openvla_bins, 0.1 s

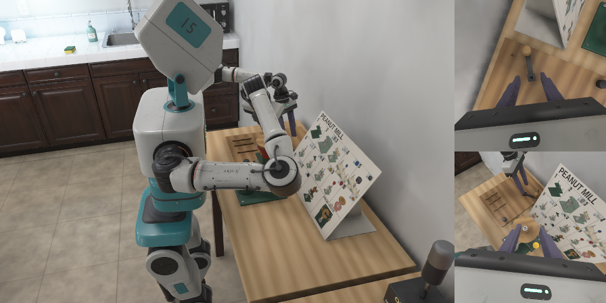R 157 -78 1250, 30 43 85, 82 34 -46, 50. L 282 -68 1610, 24 92 33, -74 39 -55, 54. Base. Camera 924, -3 -83 -56

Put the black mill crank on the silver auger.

130 130 120 134 120 119 100 128 129 129 128 128 128 108 128 128 128
